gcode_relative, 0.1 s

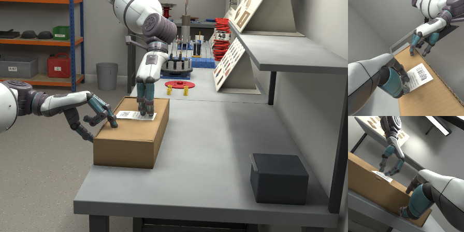R 610 -113 801, 68 -4 -73, 73 -3 68, 31, tips 21 23 153, 21 94 155, 9 54 93. L 720 12 835, 0 0 -100, 4 100 0, 10, tips 17 -42 153, 30 -72 154, 6 -73 155. Base. Camera 849 -1324 1221, -3 96 -29, 100 5 4

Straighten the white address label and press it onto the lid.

T1 G91 G1 X0.0 Y0.0 Z0.0 A0.0 B0.0 C0.0 S15.7
T1 M100 (index) 0.1 -1.0 -0.1
T2 G91 G1 X-0.4 Y0.5 Z-0.1 A0.0 B0.0 C0.0 S11.5
T2 M100 (thumb) 1.9 -0.8 0.8
T2 M100 (index) 0.0 -0.8 1.0
